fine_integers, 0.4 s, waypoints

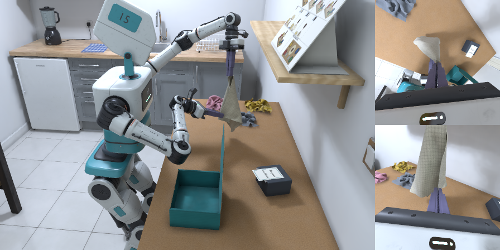R 492 139 984, 83 41 -39, 45 -89 1, 2. L 525 187 1192, 0 -30 -95, 70 -68 22, 3. Base. Camera 477 -1290 1673, -10 88 -47, 99 11 0
49230,13853,98352,-23609,-5620,-15723,192,52515,18709,119228,26378,10806,-1662,308,0,0,0

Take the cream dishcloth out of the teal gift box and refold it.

49277,12762,98870,-23977,-6922,-14956,0,52394,18774,118906,27286,8515,-1606,477,-9,-2,-4
